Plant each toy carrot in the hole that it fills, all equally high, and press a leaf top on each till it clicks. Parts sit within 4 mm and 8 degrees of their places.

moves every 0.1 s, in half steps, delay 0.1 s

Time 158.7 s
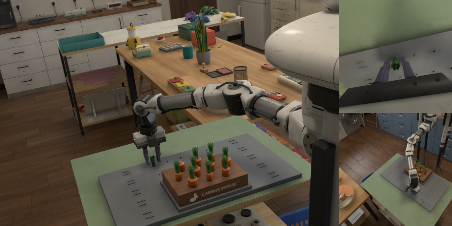C524 R460693573500600500594500534032e538618530

R500502500
R500502500500500500492
hold
hold
R500502500500500500504
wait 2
R500484500
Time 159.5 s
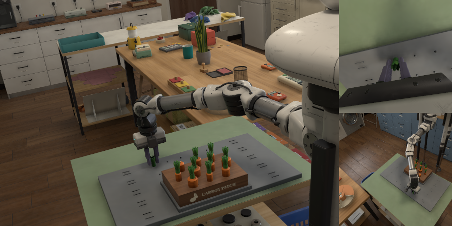C524 R460693573500600500594500534020e538618530

R504462498
R511428488
R524404470
R544394440
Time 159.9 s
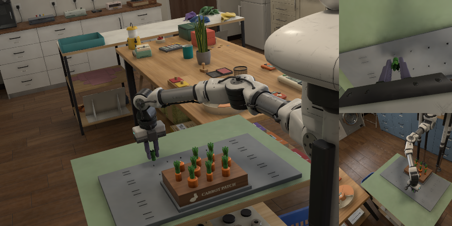C524 R462680570500600500594500534020e544611532

R564404416
R578436401
R581468396
R577494398
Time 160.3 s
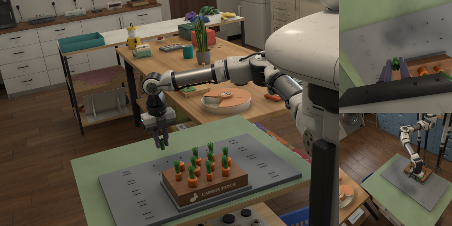C524 R476666552499600501594500535020e565597536

R570504407
R550508435
R526506464
hold
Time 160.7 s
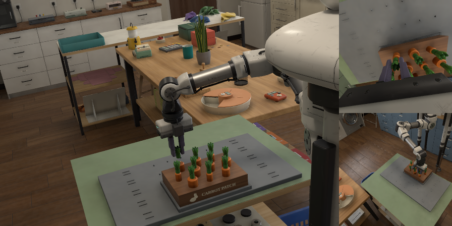C524 R486667539500600501594500535020e576593536

R501500496498500499500
hold
R500500500
hold
hold
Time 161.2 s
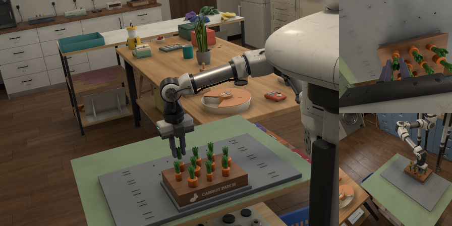C524 R486667538500600500594500535020e576593536

hold
R500504500
R500508500
R500514500
R500518500
